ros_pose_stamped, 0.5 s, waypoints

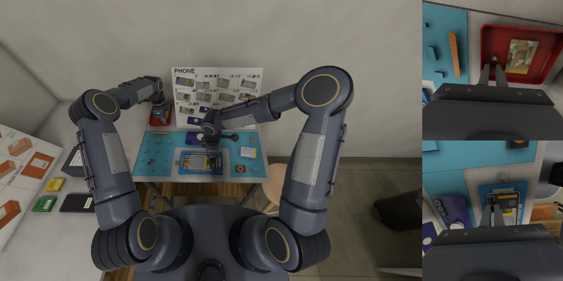R 400 -5 805, 0 0 -100, -100 1 0, 7. L 624 253 782, -3 -1 -100, 100 5 -3, 14. Base. Head 0 56. Camera 45 1 1443, 56 0 -83, 0 -100 0
right_pose: {position: {x: 0.4003, y: -0.0045, z: 0.8049}, orientation: {x: -0.703, y: 0.711, z: -0.001, w: 0.002}}
right_gripper: {position: 0.0069}
left_pose: {position: {x: 0.6242, y: 0.2533, z: 0.7822}, orientation: {x: -0.691, y: -0.723, z: 0.014, w: 0.011}}
left_gripper: {position: 0.0136}
base: {forward: 0.0000, left: 0.0000, turn_left: 0.000}
head: {pan: 0.000, tilt: 0.977}

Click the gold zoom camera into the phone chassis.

right_pose: {position: {x: 0.4011, y: -0.0062, z: 0.7996}, orientation: {x: -0.703, y: 0.711, z: 0.001, w: 0.003}}
right_gripper: {position: 0.0044}
left_pose: {position: {x: 0.6239, y: 0.2534, z: 0.7823}, orientation: {x: -0.691, y: -0.723, z: 0.013, w: 0.010}}
base: {forward: 0.0000, left: -0.0001, turn_left: 0.000}
